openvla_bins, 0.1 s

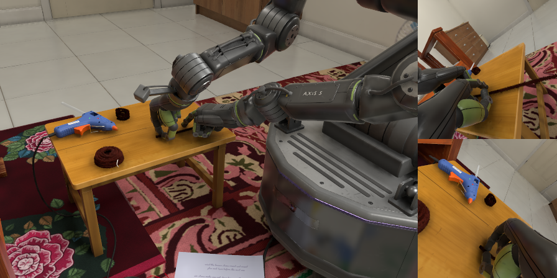R -108 -4 903, -3 85 52, -55 -45 70, 0, tips 18 36 107, 19 53 108, 6 45 63, -10 43 56, -22 41 51. L -14 3 919, -33 72 61, 83 53 -17, 0, tips 32 -78 95, 29 -110 121, 5 -40 64, -10 -37 59, -22 -37 55. Camera 711, 2 -85 -52

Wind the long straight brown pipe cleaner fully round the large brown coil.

128 128 128 128 121 124 0 128 128 128 128 128 128 128 128 128 128 128 128 128 128 128 128 128 128 128 128 128 0 128 128 128 128 128 128 128 128 128 128 128 128 128 128 128
